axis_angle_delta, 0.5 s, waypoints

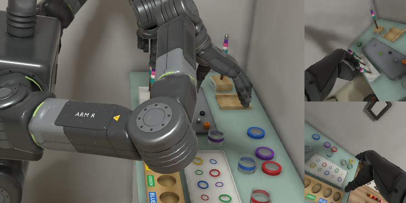R 471 -99 1054, 0 0 -100, 100 0 0, 96, tips 15 -12 123, 21 106 124, 4 106 125, -13 107 122, -28 104 102. L 366 288 961, -1 -1 -100, -17 -98 1, 7, tips 15 -35 124, 24 -57 126, 6 -57 126, -10 -40 63, -21 -40 56. Base. Camera 235 -1071 1584, 8 87 -48, 100 -7 4

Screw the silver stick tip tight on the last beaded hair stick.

right position: 0.0 0.0 0.0
left position: 0.0 0.0 0.0; rotation: 0.00 -0.01 -1.00 41.3; gripper: 0.0; thumb: 0.1 -1.1 -0.4; index: -0.1 0.5 -0.2; middle: 0.0 0.6 -0.3; ring: 0.0 0.0 -0.4; little: 0.0 -0.1 -0.4
base: 0.0 0.0 0.0
